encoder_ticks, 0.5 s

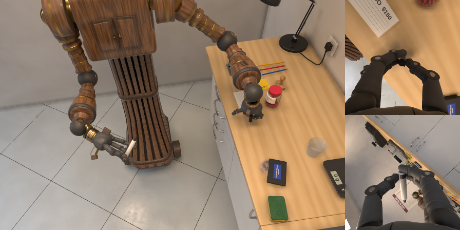R joints 2 -4 101 61 -61 154, 586 -30 156, 57 78 -25, -64 23 -74, 12, tips 0 -16 144, 23 1 143, 0 13 147, -23 77 145. L joints 4 48 89 38 -105 -131, 412 566 61, -20 16 -97, 63 78 0, 12, tips 0 15 144, 23 -1 144, 0 -15 147, -23 -82 143. Torso joints 917. Camera 1206 167 1165, -62 2 -79, 12 99 -7
2068,2000,3193,2740,1358,3801,12,0,-16,144,23,1,143,0,13,147,-23,77,145,2090,2589,3062,2476,857,559,12,0,15,144,23,-1,144,0,-15,147,-23,-82,143,917

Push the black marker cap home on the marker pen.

2068,2000,3193,2741,1359,3801,0,0,-10,142,23,0,143,0,0,141,-23,78,145,2083,2583,3162,2571,874,837,0,0,6,141,23,1,143,0,-2,142,-23,-78,145,917
